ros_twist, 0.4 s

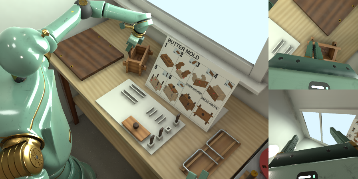R 551 -365 383, 53 59 61, 56 29 -77, 110. L 478 450 169, -34 18 -92, 47 88 0, 7. Base. Camera 324 -616 1079, 11 64 -76, 99 -17 1

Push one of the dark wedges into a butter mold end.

right_twist: {linear: {x: 0.000, y: 0.000, z: 0.000}, angular: {x: 0.00, y: 0.00, z: 0.00}}
right_gripper: {position: 0.110}
left_twist: {linear: {x: -0.051, y: 0.030, z: -0.027}, angular: {x: 0.00, y: 0.00, z: 0.00}}
left_gripper: {position: 0.000}
cmd_vel: {linear: {x: 0.000, y: 0.000}, angular: {z: 0.000}}
